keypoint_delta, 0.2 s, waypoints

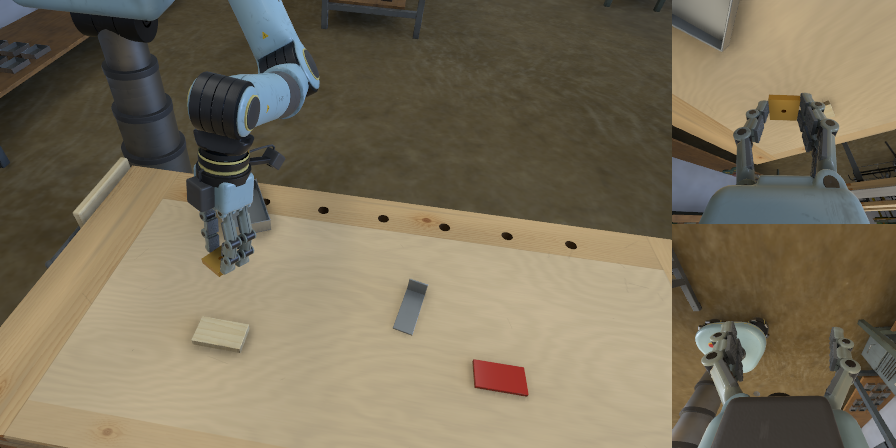R -934 487 560, 0 100 0, -99 0 15, 104. L -144 490 425, -11 98 -15, 75 -2 -66, 39. Camera 556, 3 70 71, 100 -5 0

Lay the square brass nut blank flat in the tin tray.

R500500500500500500500500500 L503504563475502508505500514
